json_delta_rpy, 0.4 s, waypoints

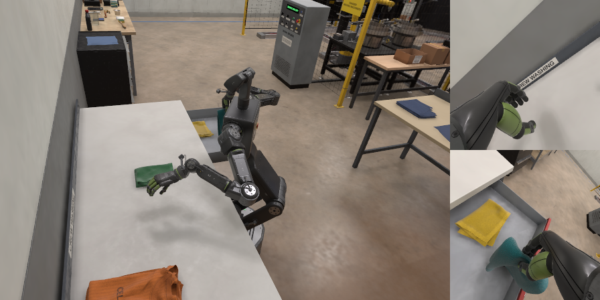R 205 -504 911, -14 21 -97, 52 -81 -25, 7, tips 16 37 124, 20 59 126, 4 59 126, -12 52 122, -28 54 109. L 323 517 961, 35 23 -91, -75 -51 -42, 43, tips 15 -18 124, 21 -76 125, 4 -76 125, -12 -76 121, -28 -79 109. Base. Camera -166 1516 2001, 14 -80 -58, -97 -22 8

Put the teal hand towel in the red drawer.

{"right": {"position": {"x": 78.4, "y": -108.3, "z": -85.7}, "rotation": {"roll": 8.9, "pitch": 5.5, "yaw": 0.3}, "grip": 0.00, "thumb": {"thumb_x": 1.3, "thumb_y": 17.7, "thumb_z": -6.7}, "index": {"index_x": -0.2, "index_y": -12.4, "index_z": -4.2}, "middle": {"middle_x": 0.4, "middle_y": -6.6, "middle_z": -3.0}, "ring": {"ring_x": 0.1, "ring_y": -0.8, "ring_z": -0.3}, "little": {"little_x": 0.1, "little_y": -0.1, "little_z": 0.0}}, "left": {"position": {"x": 0.1, "y": -0.3, "z": 0.1}, "thumb": {"thumb_x": 0.1, "thumb_y": 0.0, "thumb_z": 0.0}, "index": {"index_x": -0.1, "index_y": 0.8, "index_z": 0.0}, "ring": {"ring_x": 0.1, "ring_y": 0.8, "ring_z": 0.0}, "little": {"little_x": 0.8, "little_y": 0.2, "little_z": 0.0}}}
